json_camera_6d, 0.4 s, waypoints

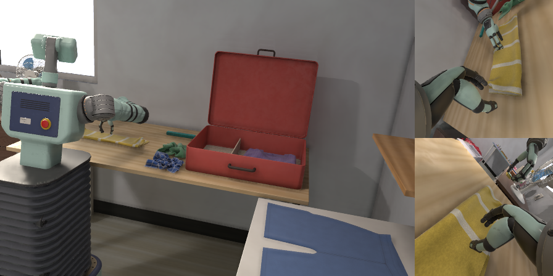R -592 -37 2240, -8 95 30, -96 -15 22, 45, tips 12 10 104, 18 68 105, 3 68 105. L -839 -145 2247, -7 95 31, -90 7 -43, 40, tips 12 -13 104, 18 -65 105, 3 -66 105. Base. Camera 748, 8 -95 -31
{"right": {"position": [-0.592, -0.037, 2.240], "rotation": [-0.260, 0.275, -0.926, -0.962, -0.154, 0.224], "gripper": 0.045, "thumb": [0.012, 0.010, 0.104], "index": [0.018, 0.068, 0.105], "middle": [0.003, 0.068, 0.105]}, "left": {"position": [-0.839, -0.145, 2.247], "rotation": [0.428, 0.310, -0.849, -0.901, 0.069, -0.429], "gripper": 0.040, "thumb": [0.012, -0.013, 0.104], "index": [0.018, -0.065, 0.105], "middle": [0.003, -0.066, 0.105]}, "base": [0.000, 0.000, 0.000]}

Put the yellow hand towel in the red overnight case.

{"right": {"position": [-0.593, -0.016, 2.246], "rotation": [-0.262, 0.276, -0.925, -0.962, -0.154, 0.226], "gripper": 0.045, "thumb": [0.012, 0.011, 0.104], "index": [0.018, 0.068, 0.105], "middle": [0.003, 0.068, 0.105]}, "left": {"position": [-0.839, -0.145, 2.247], "rotation": [0.428, 0.310, -0.849, -0.901, 0.069, -0.429], "gripper": 0.040, "thumb": [0.013, -0.013, 0.104], "index": [0.018, -0.066, 0.105], "middle": [0.003, -0.065, 0.105]}, "base": [0.000, 0.000, 0.000]}
